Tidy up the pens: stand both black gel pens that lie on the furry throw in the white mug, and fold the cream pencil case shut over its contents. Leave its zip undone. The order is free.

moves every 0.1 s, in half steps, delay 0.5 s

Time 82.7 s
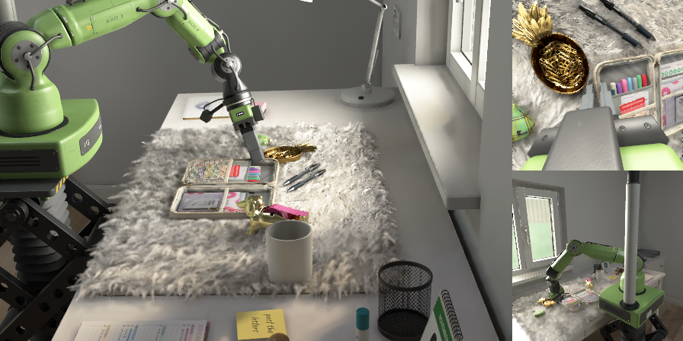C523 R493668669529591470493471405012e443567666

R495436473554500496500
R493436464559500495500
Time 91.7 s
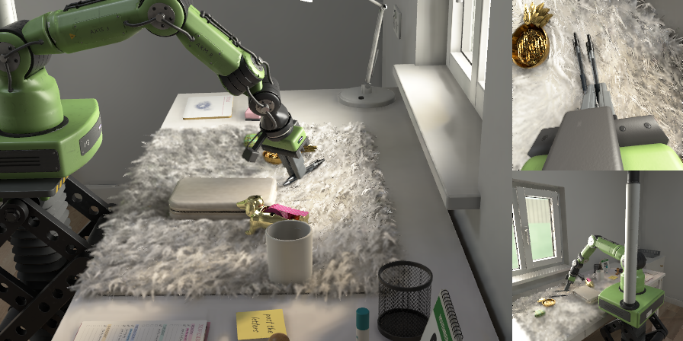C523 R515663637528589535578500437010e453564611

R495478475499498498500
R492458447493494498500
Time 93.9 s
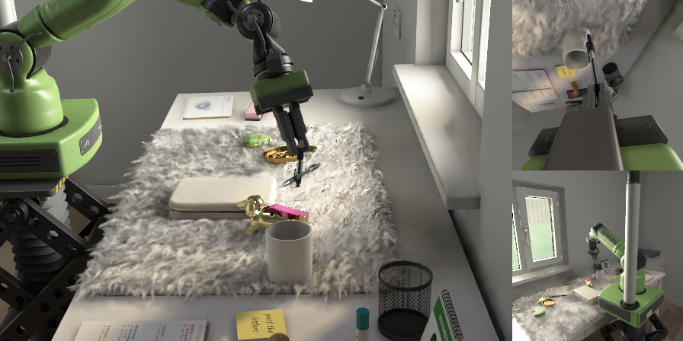C523 R513618551525585454595487528010e447548611

hold
hold
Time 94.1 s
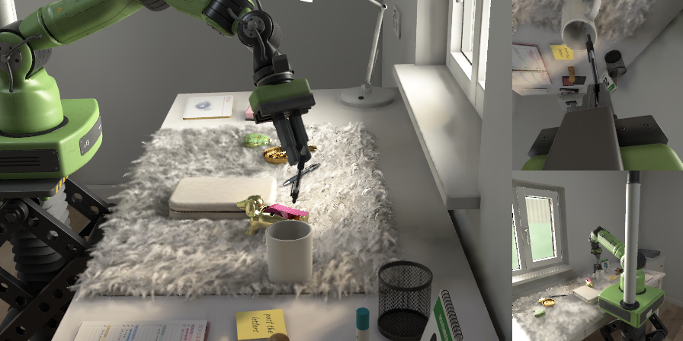C523 R513617539525580445593497537010e449553607

R495518507
R495542512
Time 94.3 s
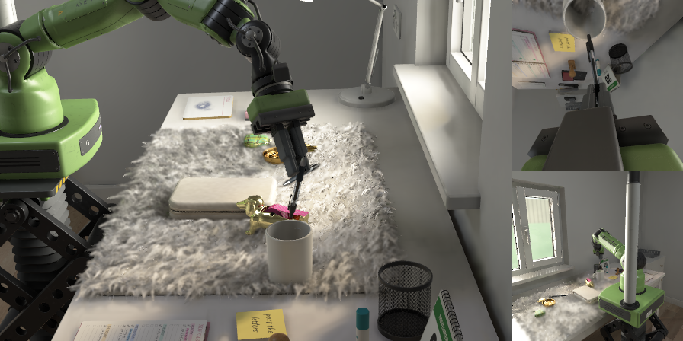C523 R512619530524578442592500539010e449556604

R494564518
R493576519
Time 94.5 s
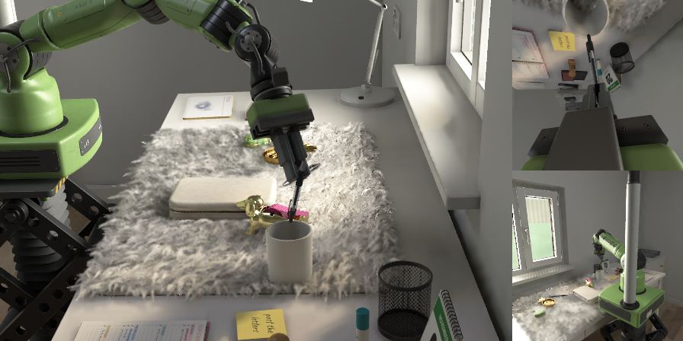C523 R511620528525578442592500539010e449557603

R493578519
R492570515
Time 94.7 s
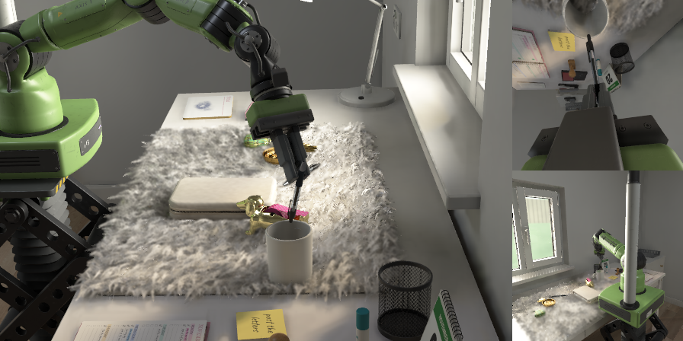C523 R511620528525578442592500539010e449557603

R493552514
R495536509500500500513
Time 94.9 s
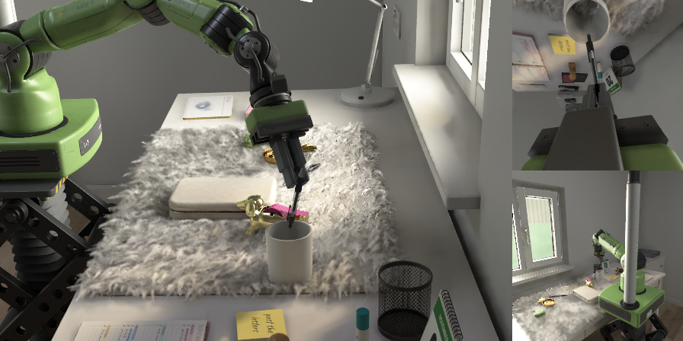C523 R511623529525578442592500539010e450558604

R495516504
hold
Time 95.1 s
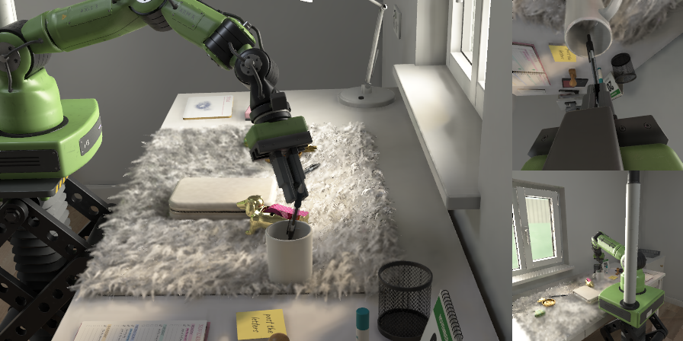C523 R510633531525578442592500539010e452562606

hold
hold
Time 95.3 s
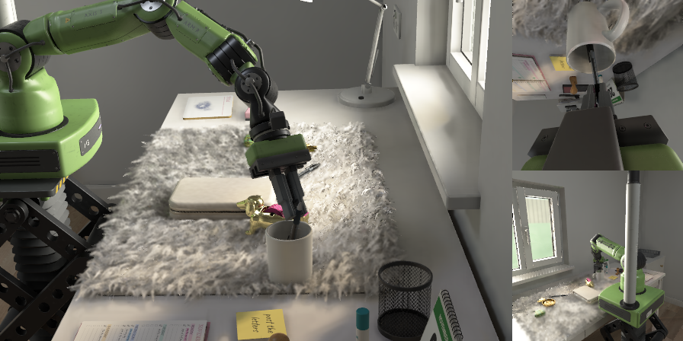C523 R510641533525578442592500539010e453566607

hold
hold
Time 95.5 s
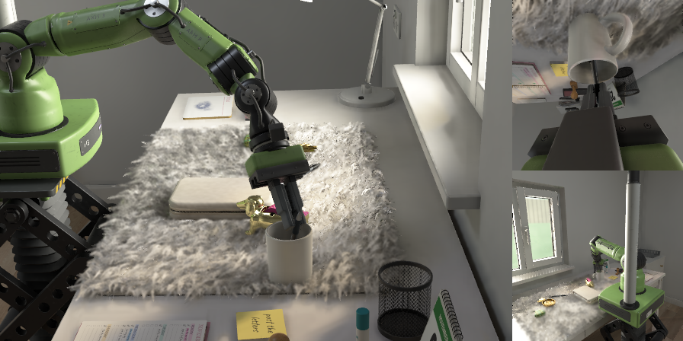C523 R509646534525577442592500539010e454568608

hold
R496474517e496474508
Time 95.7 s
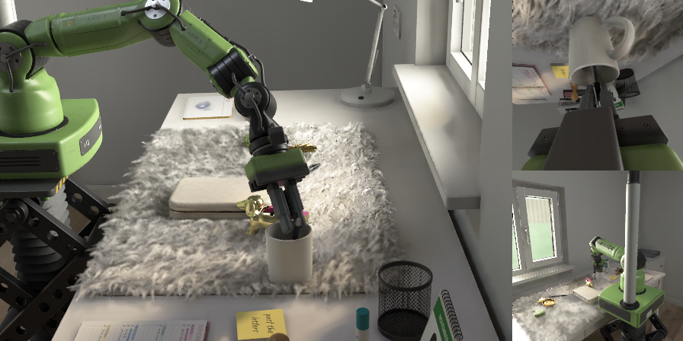C523 R509646534525577442592500539021e454569608

R495450538502500499500e492448528
R495442572507504496500
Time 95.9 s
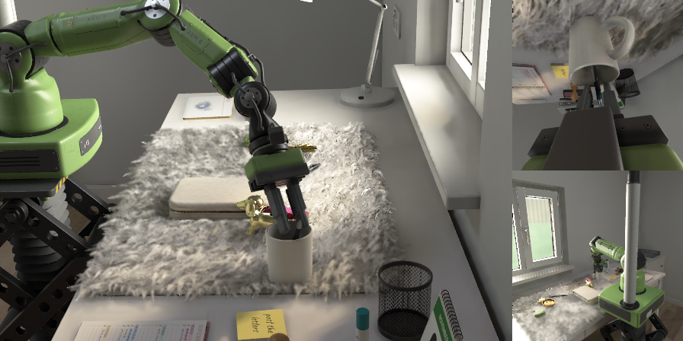C523 R509646534525578442592500539023e454569608

R494452602516510491500
R497468620528518487500
R499484629540524485503
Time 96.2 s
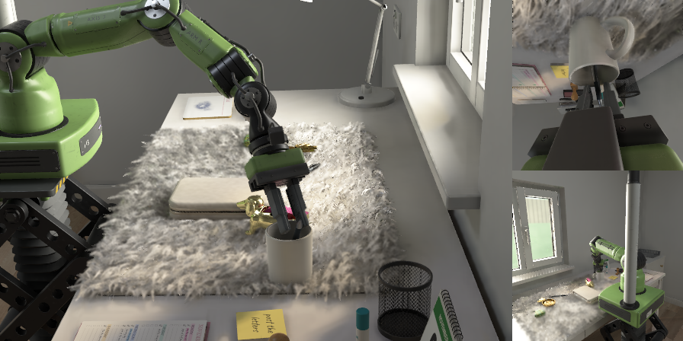C523 R509646534524578442592500539023e454569608

R499496632545528485500
R500502631547530484500
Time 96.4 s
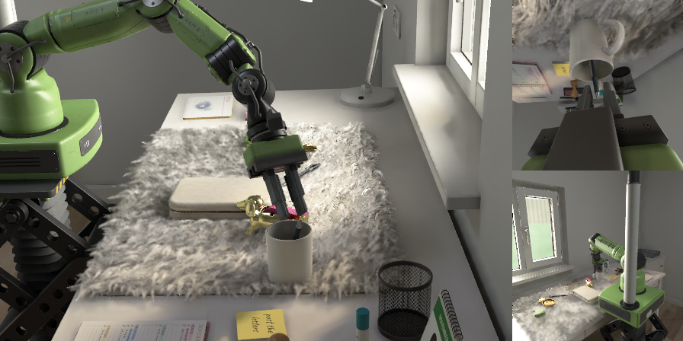C523 R509641538525578442592499539023e453563611

R502508629551534486500
R501512625551534489500
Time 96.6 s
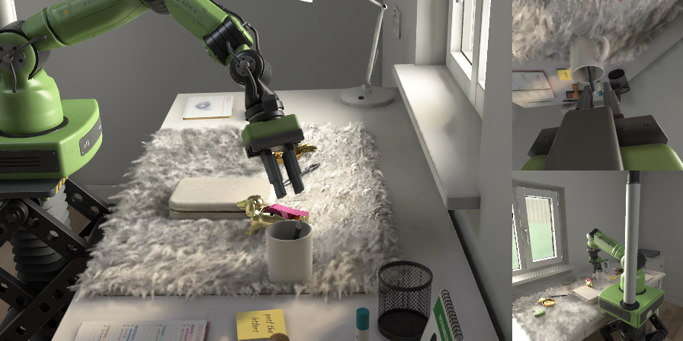C523 R508635552526581447594492534023e451555617

R501516622550534492500
R502518621550534494500
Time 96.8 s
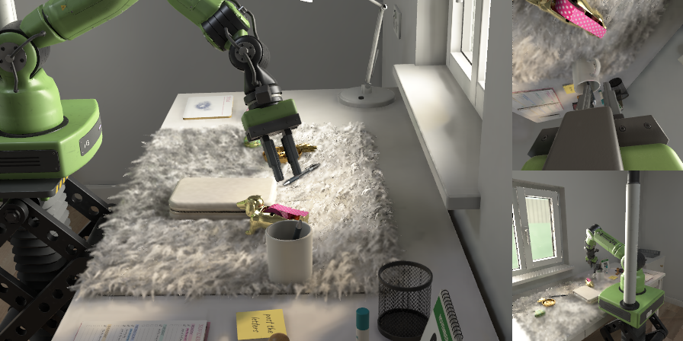C523 R508634562526585455595485527023e448549620

R502524621550534497500
R504528622551534499500
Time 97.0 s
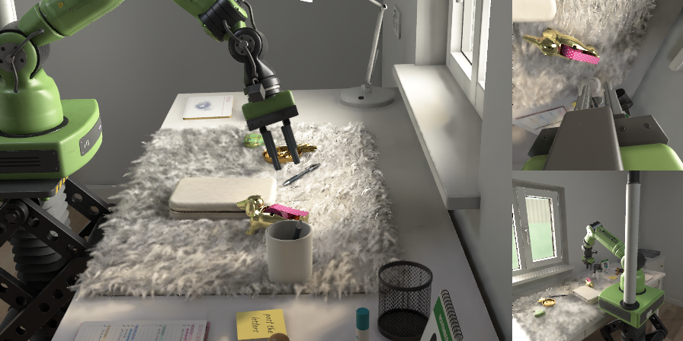C523 R508635580527592470596474509026e446544622

R504536622551534502500
R504542620548532504500
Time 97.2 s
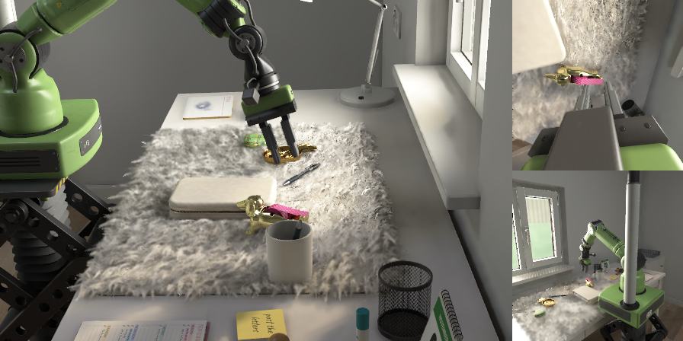C523 R508637593528595484595471492026e444541621

R508550609542528506500
R508556593536522506500
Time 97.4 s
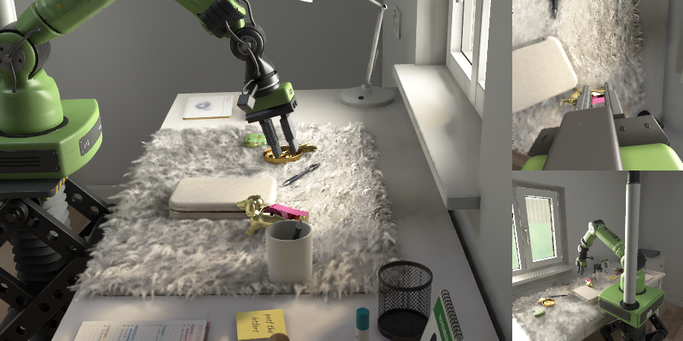C523 R508639606528596498593473474026e444541620

R507552562524514503500
R506542532511508501500
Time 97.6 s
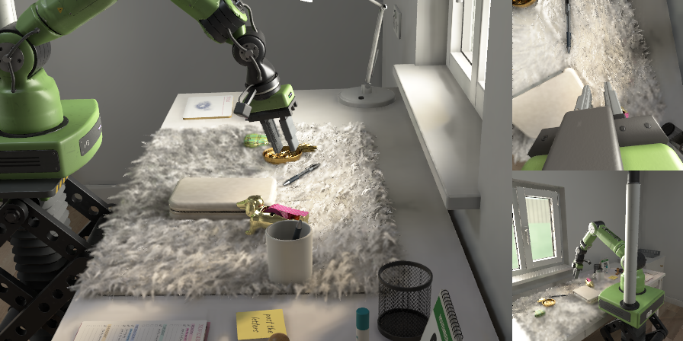C523 R509643619528595512588479458026e444542618

R500524513
hold
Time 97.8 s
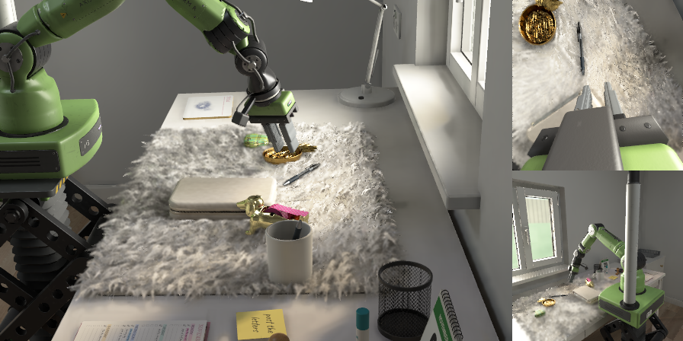C523 R509648632528593525583489445026e446546617

hold
hold
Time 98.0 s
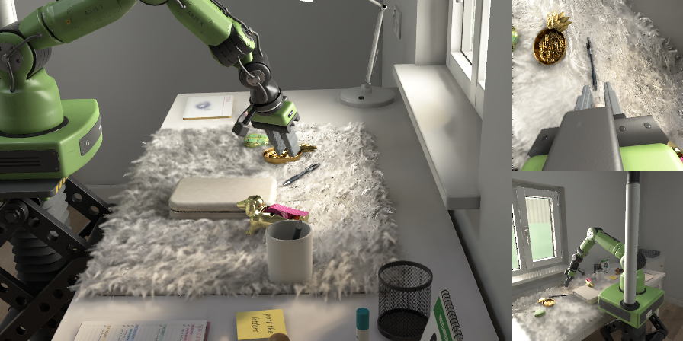C523 R510652640528591532580496440026e450552617

R500498497
hold
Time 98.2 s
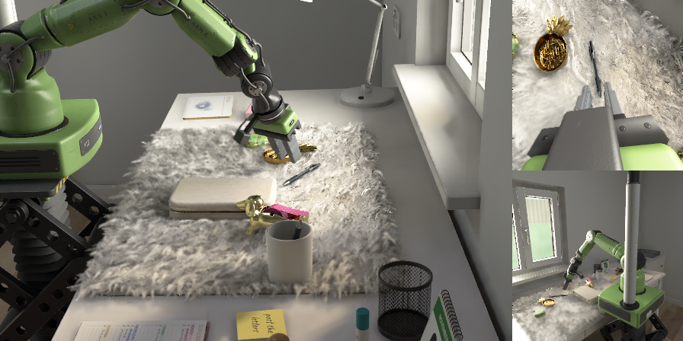C523 R511658644528589535578500437026e451556617

R498506501
R502520506
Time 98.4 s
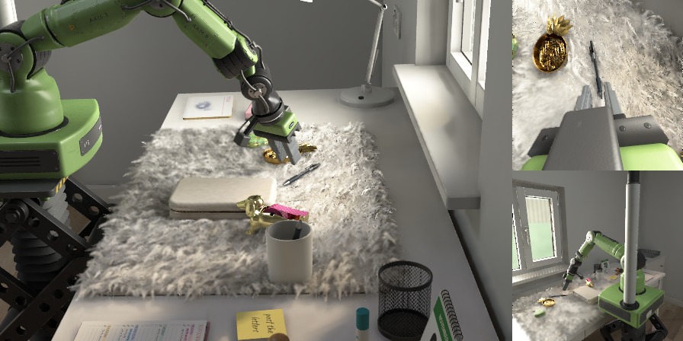C523 R511659644528589535578500437026e452557617

R505536509
R505546509
R502542506
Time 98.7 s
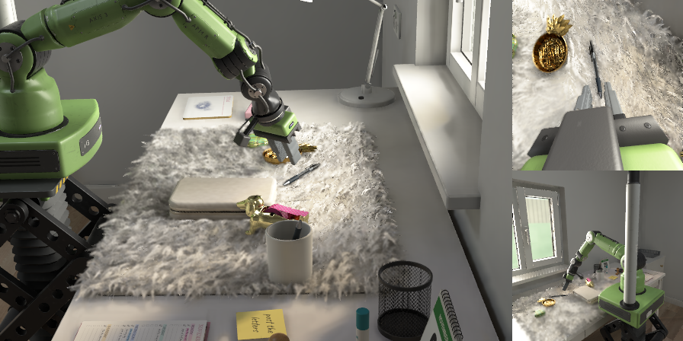C523 R511659644529589535578500437026e452557617

R503532503
R501518502
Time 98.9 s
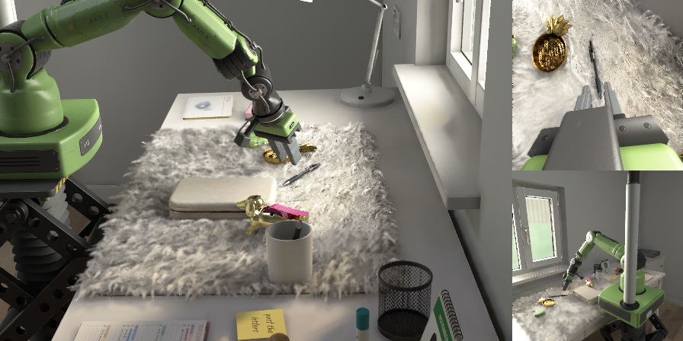C523 R511659644529589535578500437026e452558617

R498508501
hold
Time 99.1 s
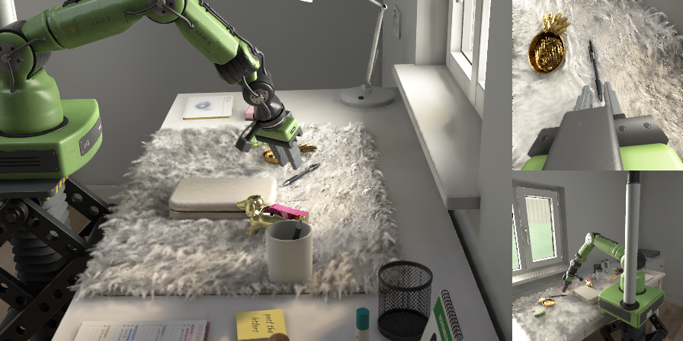C523 R512662645528589535578500437026e453562618

hold
R499496498502500499482
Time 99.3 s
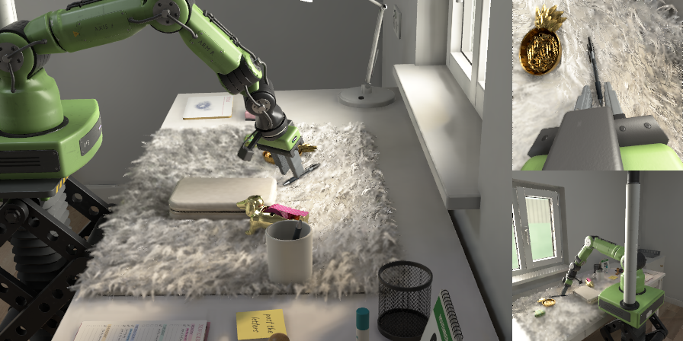C523 R512668646528589535578500437026e455566618

hold
R499496498500500500500
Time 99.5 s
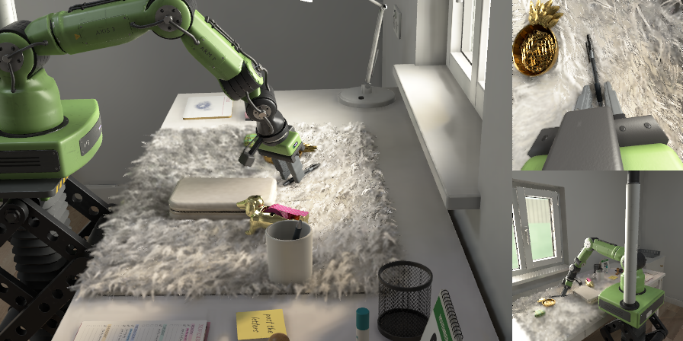C523 R513671646528589535578500437026e455569619

hold
hold
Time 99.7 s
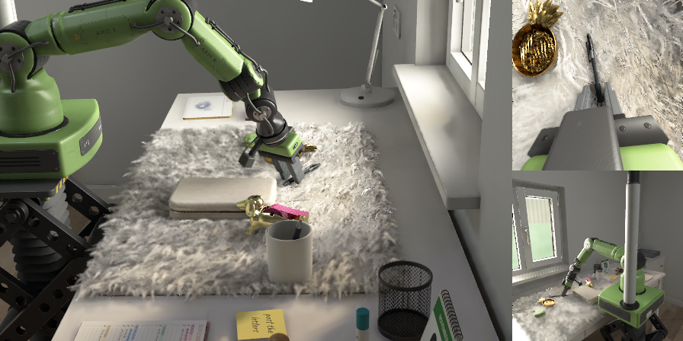C523 R513671647528589535578500437026e455569619

hold
R499492498
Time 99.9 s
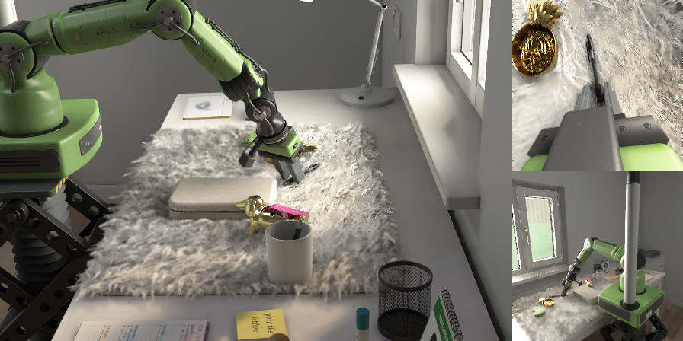C523 R513671647529589535578500437026e455569618

R497480497500500500497
R496464498
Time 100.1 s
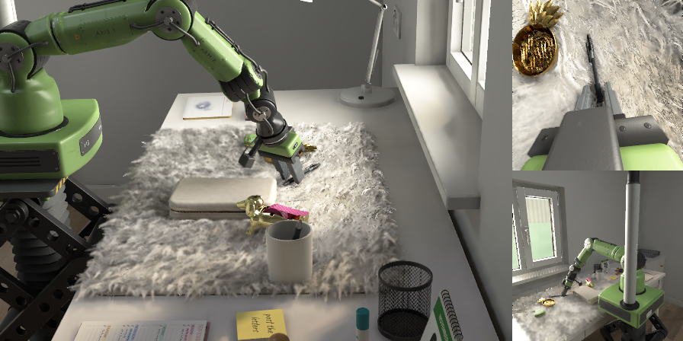C523 R513671647529589536578500437026e455569618

R492448499
R487444497
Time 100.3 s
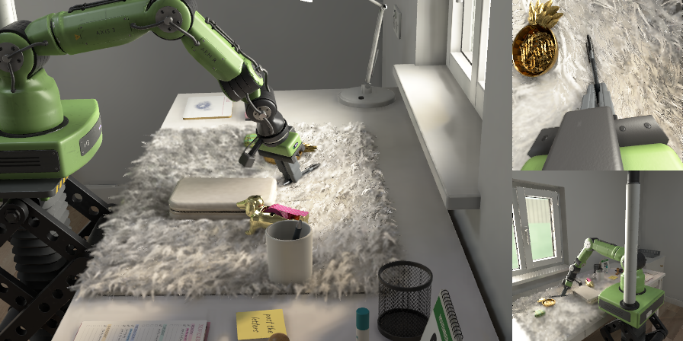C523 R513671647529589535578500437010e455569618

R482450497
R485468497
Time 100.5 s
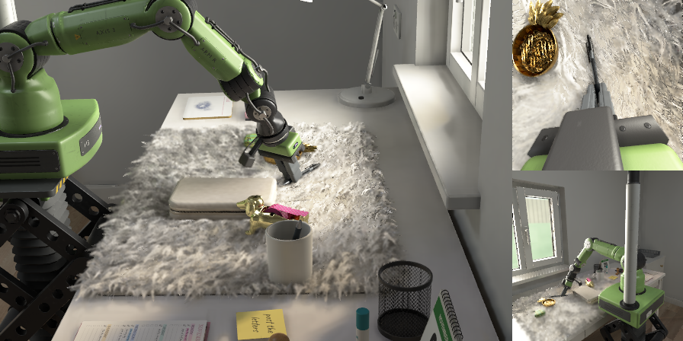C523 R513671647529589535578500437010e455569618

R492484499
R496496498
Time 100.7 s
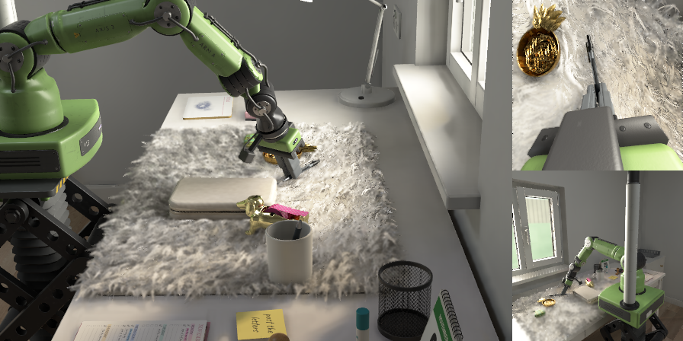C523 R513668646529589535578500437010e454566618

hold
hold
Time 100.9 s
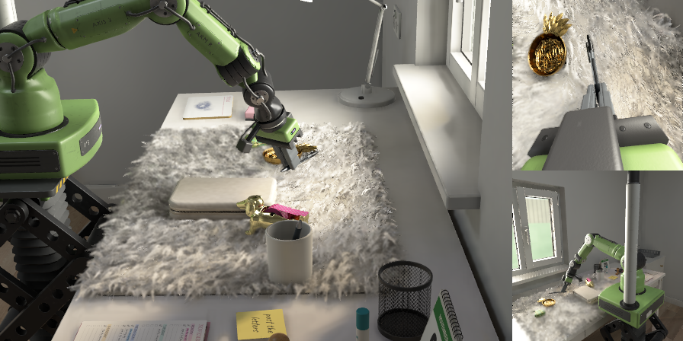C523 R512663647529589535578500437010e453560618

hold
R498476478497498500500
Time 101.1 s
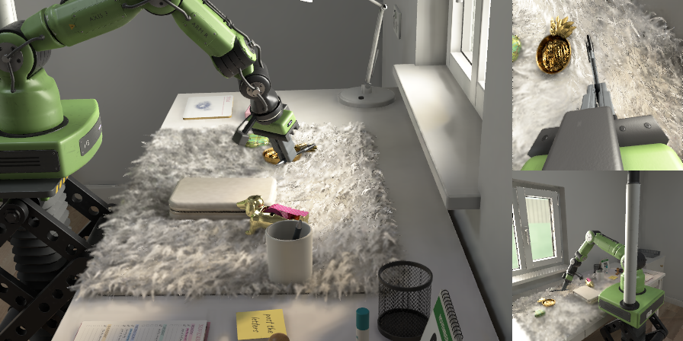C523 R510658646529589535578500437010e452556618

R497454456493496498500
R496438430486490496500
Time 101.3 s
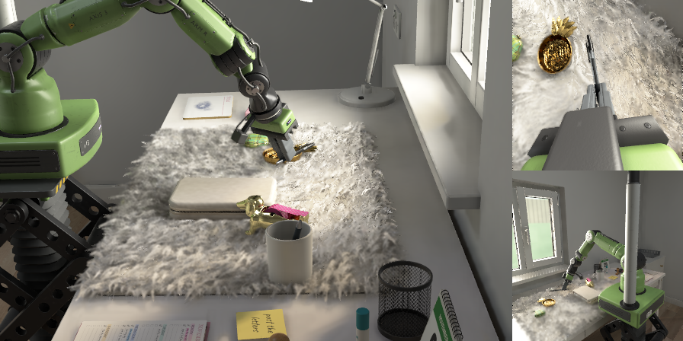C523 R510658646529589535578500437010e451556618

R496434412478486495500
R499432396469482494500
R500436391465478496500
